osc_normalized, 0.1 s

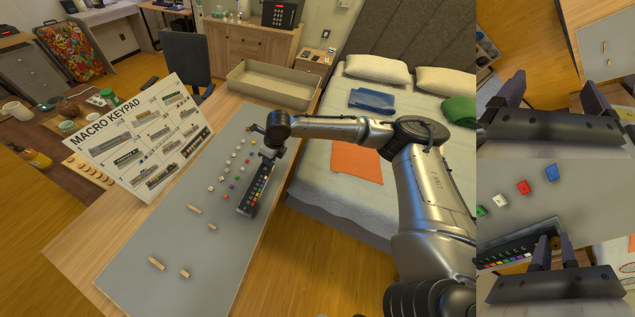R 475 -318 67, 0 0 -100, 36 -93 0, 20. L 351 407 337, 0 0 -100, 0 -100 0, 94. Base. Head -30 54. Camera 223 -36 570, 51 -29 -81, -50 -87 0

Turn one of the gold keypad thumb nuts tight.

[0.000, 0.000, 0.000, 0.000, 0.000, -0.354, 0.72, 0.000, 0.000, 0.000, 0.000, 0.000, 0.000, -1.00, 0.000, 0.000, 0.000, 0.000, 0.000]
